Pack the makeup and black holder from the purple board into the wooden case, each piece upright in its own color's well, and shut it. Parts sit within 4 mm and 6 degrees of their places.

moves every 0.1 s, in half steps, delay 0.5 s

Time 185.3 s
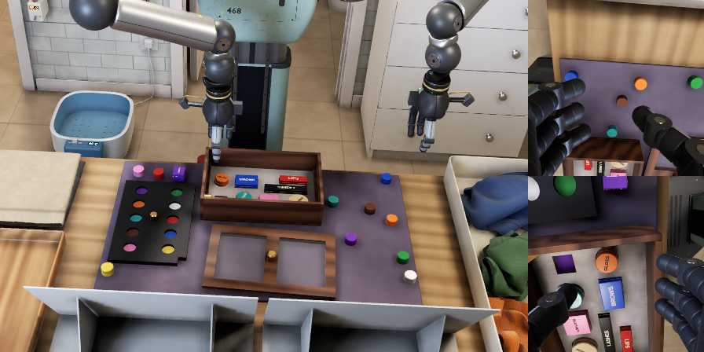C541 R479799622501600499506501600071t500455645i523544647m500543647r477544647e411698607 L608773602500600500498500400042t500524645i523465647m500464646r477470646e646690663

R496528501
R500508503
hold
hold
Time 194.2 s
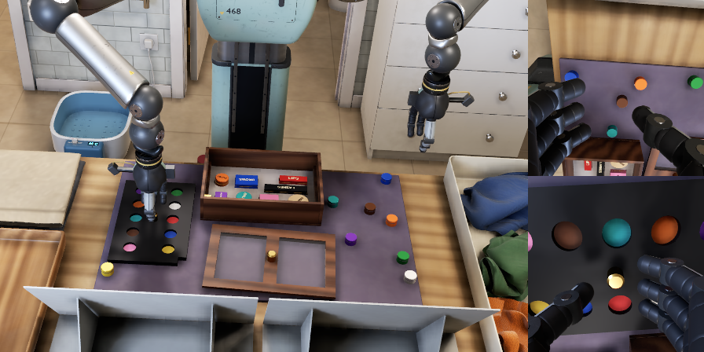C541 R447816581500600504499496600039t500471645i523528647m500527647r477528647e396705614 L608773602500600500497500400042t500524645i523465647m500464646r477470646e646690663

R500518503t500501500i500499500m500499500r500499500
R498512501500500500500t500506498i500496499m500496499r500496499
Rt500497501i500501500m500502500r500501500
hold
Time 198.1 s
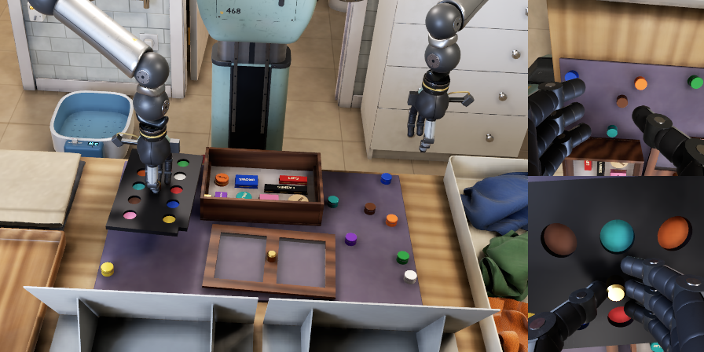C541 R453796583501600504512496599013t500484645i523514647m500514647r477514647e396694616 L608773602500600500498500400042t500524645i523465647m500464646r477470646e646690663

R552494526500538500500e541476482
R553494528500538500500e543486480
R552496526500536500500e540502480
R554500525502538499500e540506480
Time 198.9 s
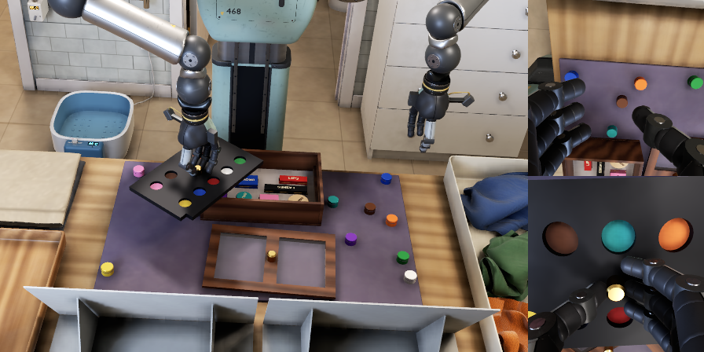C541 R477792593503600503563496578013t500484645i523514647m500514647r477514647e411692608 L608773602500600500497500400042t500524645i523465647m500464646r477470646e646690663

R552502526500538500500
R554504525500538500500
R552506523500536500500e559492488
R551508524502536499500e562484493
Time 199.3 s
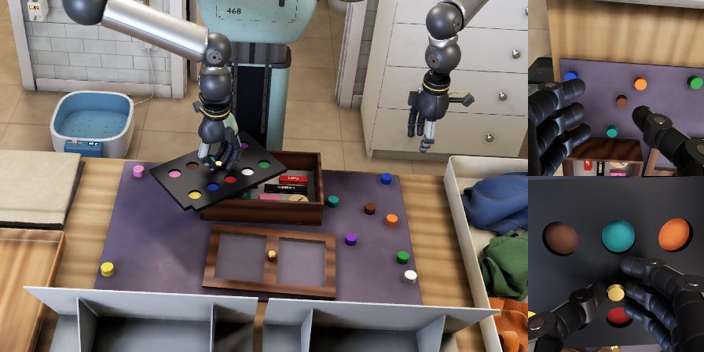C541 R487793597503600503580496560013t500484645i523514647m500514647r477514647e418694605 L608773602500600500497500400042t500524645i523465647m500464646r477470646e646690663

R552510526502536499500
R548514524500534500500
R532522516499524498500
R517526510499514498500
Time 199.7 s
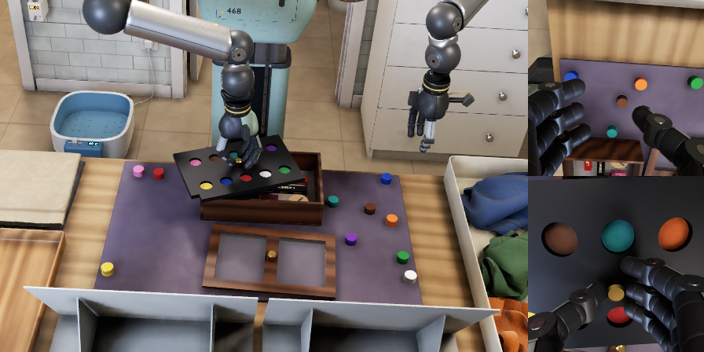C541 R501794603504600501595496532013t500484645i523514647m500514647r477514647e432695601 L608773602500600500498500400042t500524645i523465647m500464646r477470646e646690663

R504516505
hold
hold
R498498504500500500500
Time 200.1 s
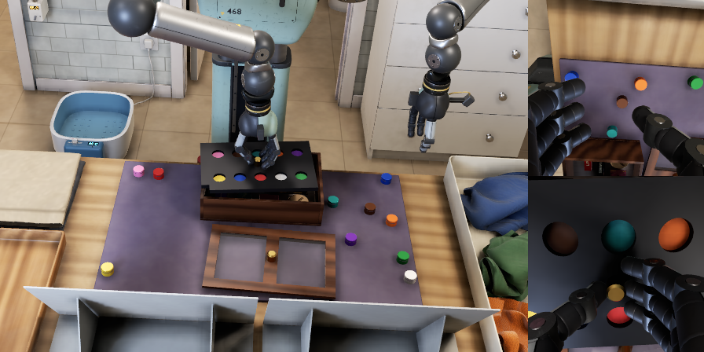C541 R511797607503600500599497510013t500484645i523514647m500514647r477514647e441696599 L608773602500600500498500400042t500524645i523465647m500464646r477470646e646690663

R500498503
hold
R498500501
R497502502501502502500
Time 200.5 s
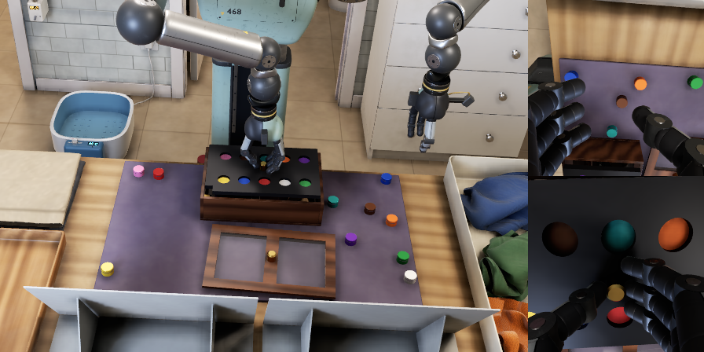C541 R513801608504600499600496503013t500484645i523514647m500514647r477514647e444700599 L608773602500600500497500400042t500524645i523465647m500464646r477470646e646690663

R498504504
R500504503500500500500
R498506501
R498506501
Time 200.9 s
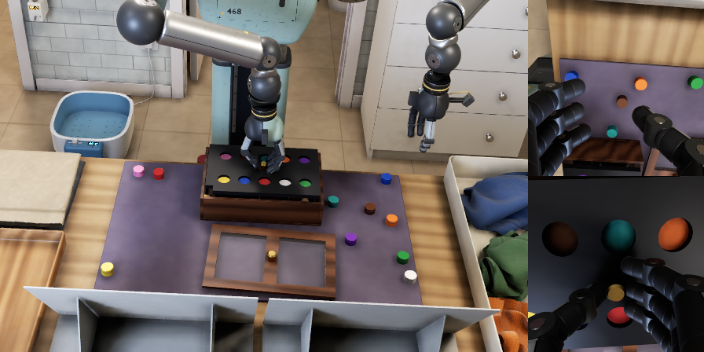C541 R513801608504600500600496503013t500484645i523514647m500514647r477514647e444700599 L608773602500600500498500400042t500524645i523465647m500464646r477470646e646690663

R497508502
R497512502
R498518501
R498520501
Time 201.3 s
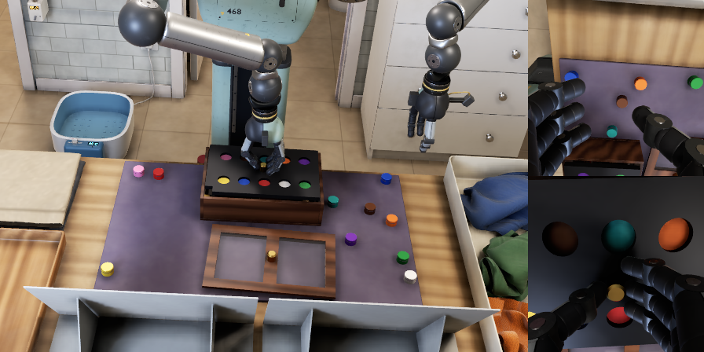C541 R514802608503600500600497503013t500484645i523514647m500514647r477514647e445701599 L608773602500600500498500400042t500524645i523465647m500464646r477470646e646690663

R498522501
R498520504
R498518504
R498512501
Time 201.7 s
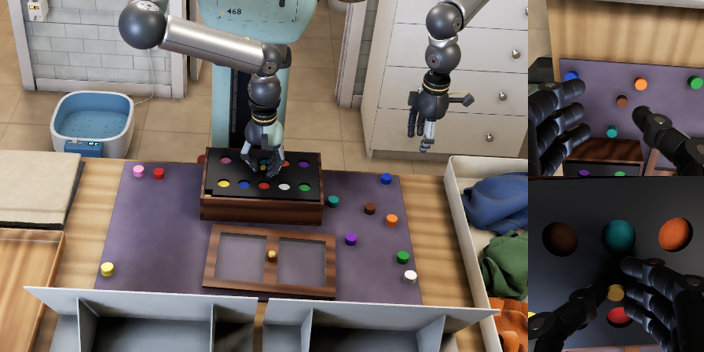C541 R513805608503600500600497503013t500484645i523514647m500514647r477514647e445703598 L608773602500600500497500400042t500524645i523465647m500464646r477470646e646690663

R498508501
hold
hold
hold
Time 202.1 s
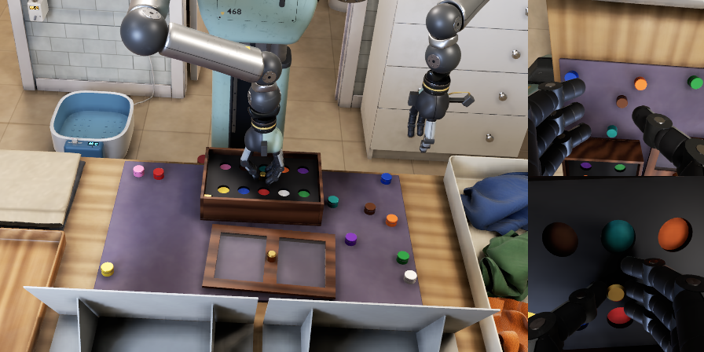C541 R513811608503600500600497503013t500484645i523514647m500514647r477514647e446707598 L608773602500600500498500400042t500524645i523465647m500464646r477470646e646690663

hold
hold
R498500501t500500499m500499500
Rt500501500m500499500
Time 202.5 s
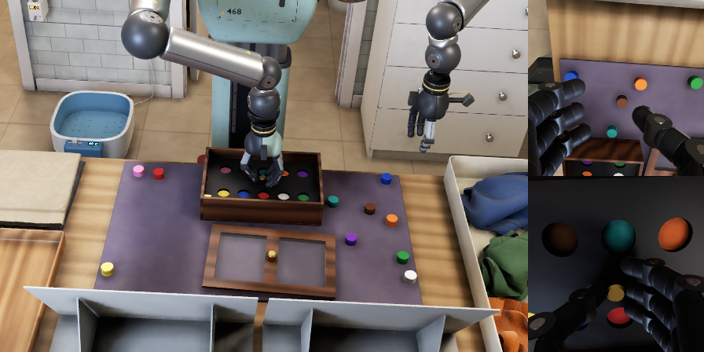C541 R513812608503600500600497503013t500483645i523514647m500515647r477514647e446708598 L608773602500600500498500400042t500524645i523465647m500464646r477470646e646690663

Rt500499500i500501500m500501500r500501500
hold
Rt500499500i500502500m500501500r500502500
Rt500498500i500502500r500502500
Rt500495500i500506500m500505500r500506500
Rt500492500i500509500m500508500r500508500
Rt500492499i500510500m500509499r500510500
Rr500507500
hold
Rt500498500m500501500
hold
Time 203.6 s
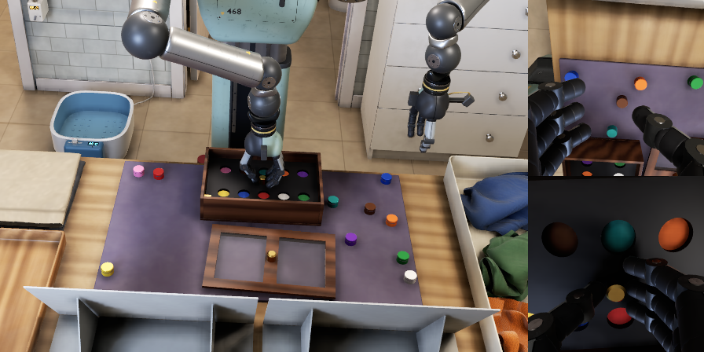C541 R513813608503600500600497503019t500481645i523516647m500517647r477516647e446708598 L608773602500600500498500400042t500524645i523465647m500464646r477470646e646690663

hold
hold
hold
R498496504
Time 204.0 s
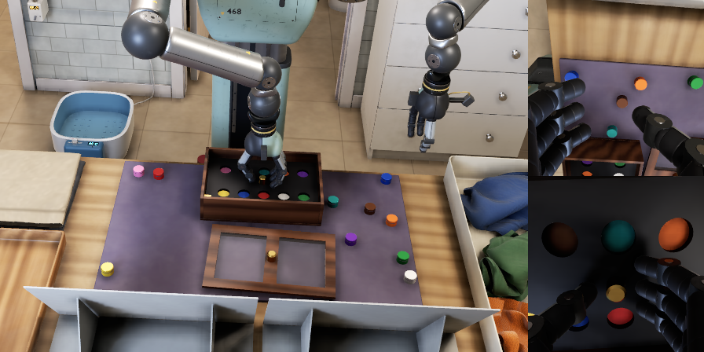C541 R513813608503600500600497503036t500473645i523526647m500526646r477526647e446708598 L608773602500600500497500400042t500524645i523465647m500464646r477470646e646690663

R498492504
R497482502
R496468501e493474500
R479458506500498500500e482466503
R454454512500496500500e458464507
R424458519500494500500
R398468524500492503500
R385480526500492503500 L497496502500500500500
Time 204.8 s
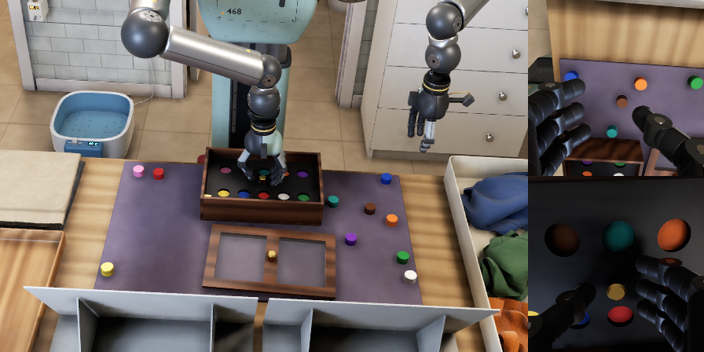C541 R513810608503600500600497503036t500473645i523526647m500526646r477526647e446705598 L608773602500600500497500400042t500524645i523465647m500464646r477470646e646690663

R382490529501492502500e394486532
R382500529501490502500
R382508529500490503500
R384520529500490503500
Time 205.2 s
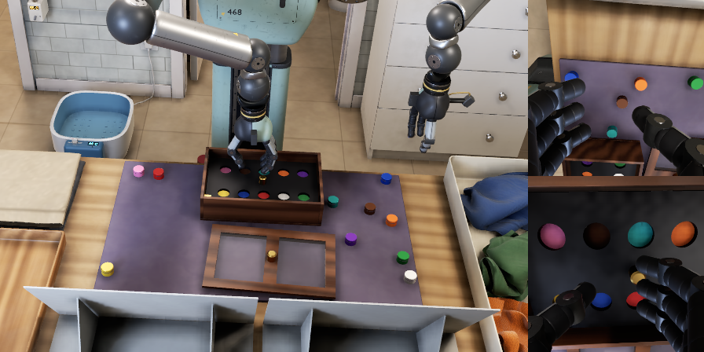C541 R502801611503600500600497506036t500473645i523526647m500526646r477526647e431698601 L608773602500600500498500400042t500524645i523465647m500464646r477470646e646690663

R383530528500490503500e393522568
R396542525500492503500e408528567
R413552520498494501500e428536561
R439554516 L498498501
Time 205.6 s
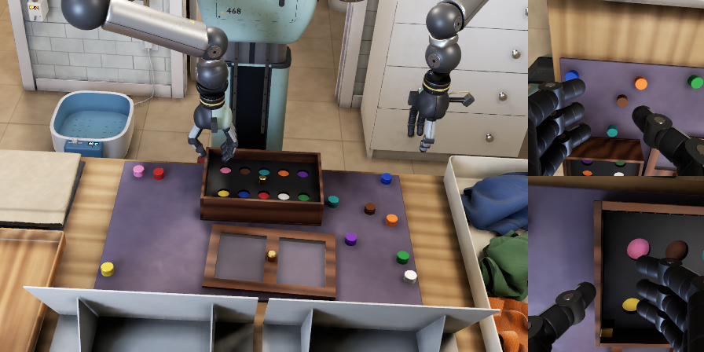C541 R476800617502600500599498513036t500473645i523526647m500526646r477526647e406697609 L608773602500600500498500400042t500524645i523465647m500464646r477470646e646690663

R466552508498498501500
R485536504e490534507
R497516502e497520502
R501502502500500500500e499508498
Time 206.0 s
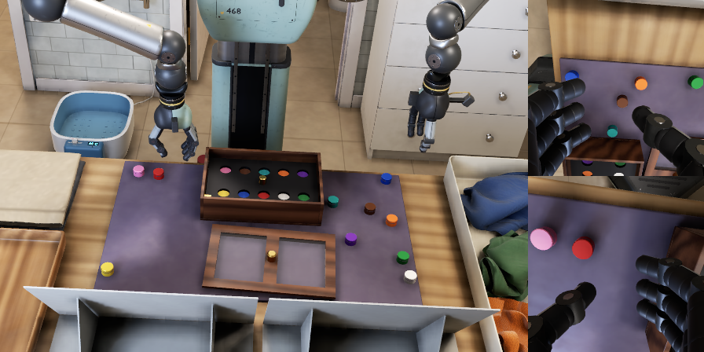C541 R453807622501600500598499520036t500473645i523526647m500526646r477526647e386703624 L608773602500600500498500400042t500524645i523465647m500464646r477470646e646690663

R501498502
hold
hold
hold
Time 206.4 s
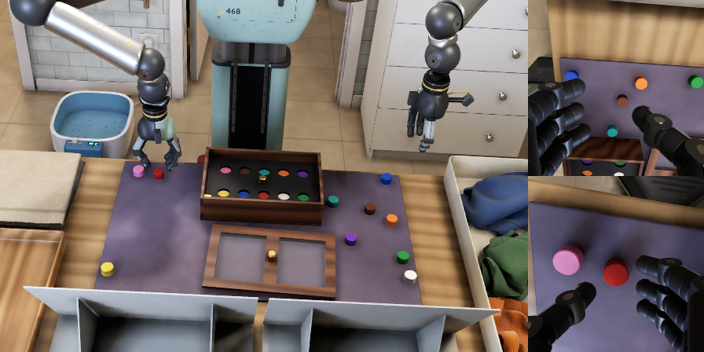C541 R446817624500600500598500521036t500473645i523526647m500526646r477526647e382710627 L608773602500600500498500400042t500524645i523465647m500464646r477470646e646690663

hold
R501498502
hold
hold
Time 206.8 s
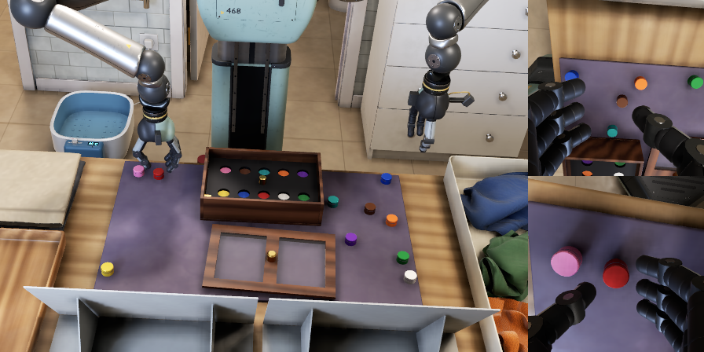C541 R446817624500600500598500521036t500473645i523526647m500526646r477526647e382710627 L608773602500600500498500400042t500524645i523465647m500464646r477470646e646690663

hold
R500508503
R499516506
R499522506
R500524503e503524500
R498520501e498526504
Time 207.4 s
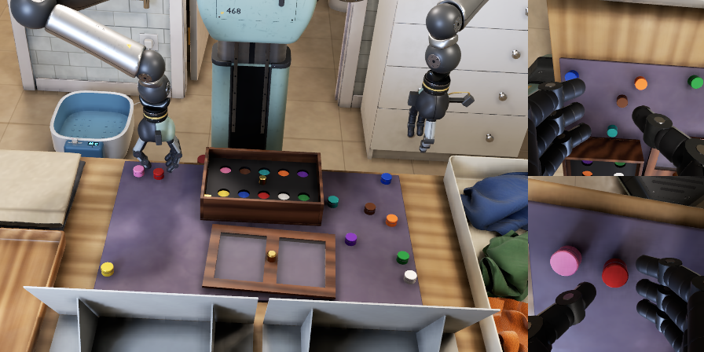C541 R446817624500600500598500521036t500473645i523526647m500526646r477526647e382710627 L608773602500600500498500400042t500524645i523465647m500464646r477470646e646690663

R498514501e498520504
R500506503500500500500e501512502
hold
hold
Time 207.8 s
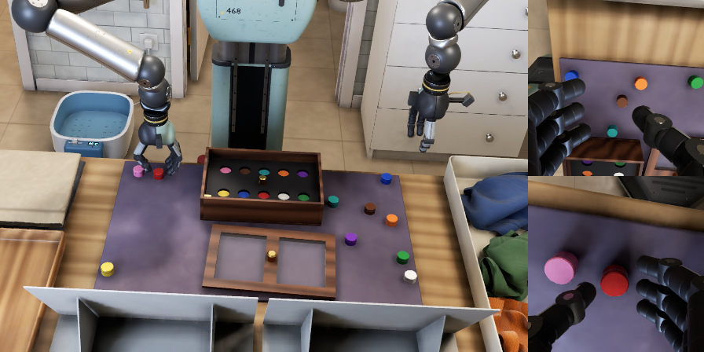C541 R446821624500600500598500521036t500473645i523526647m500526646r477526647e382714627 L608773602500600500498500400042t500524645i523465647m500464646r477470646e646690663

R498500501
hold
Rt500506500i500492500m500492500r500492500
hold
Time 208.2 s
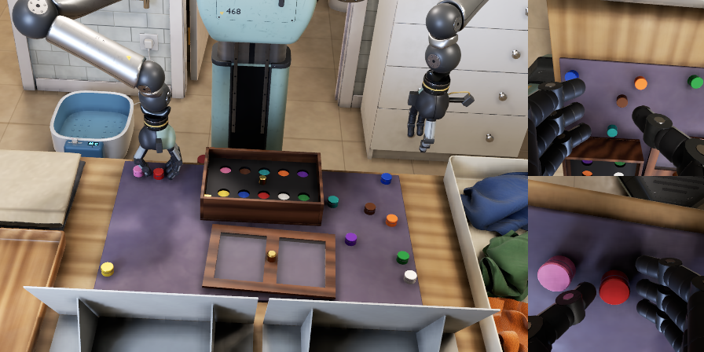C541 R446823624500600500598500522036t500473645i523526647m500526646r477526647e382716627 L608773602500600500498500400042t500524645i523465647m500464646r477470646e646690663

hold
hold
Rt500503500m500496500
Rt500505500m500495500
Rt500506500m500493499
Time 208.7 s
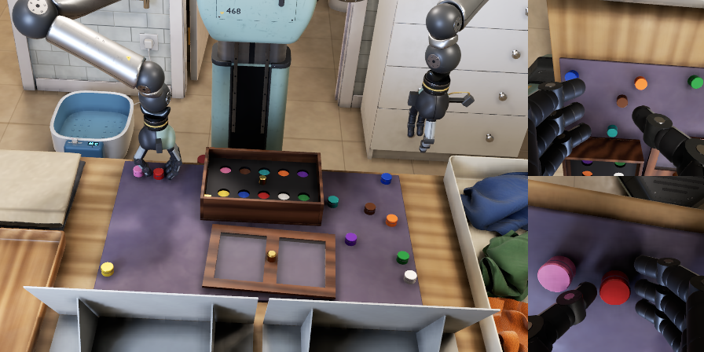C541 R446823624500600500598500521027t500476645i523521647m500521647r477521647e382716627 L608773602500600500498500400042t500524645i523465647m500464646r477470646e646690663

Rt500507499m500492498
Rt500508498m500491497
Rm500490496
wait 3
R504472499
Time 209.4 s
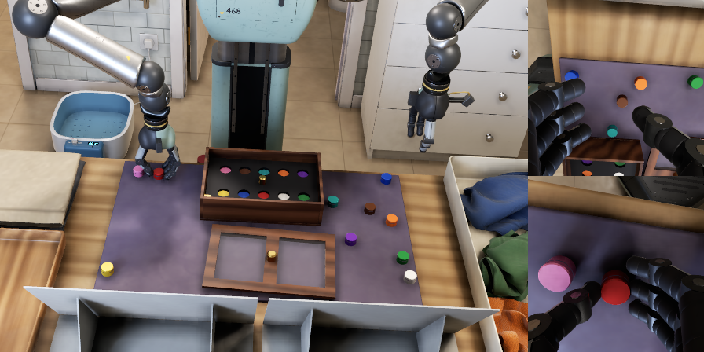C541 R446823624500600500598500521023t500479646i523518647m500519647r477518647e382716627 L608773602500600500498500400042t500524645i523465647m500464646r477470646e646690663

R513446498
R536430488
R560430477
R585438466e583456428
R603450460e604458422
R613464458e618456427
R613474458502500499500e618458441
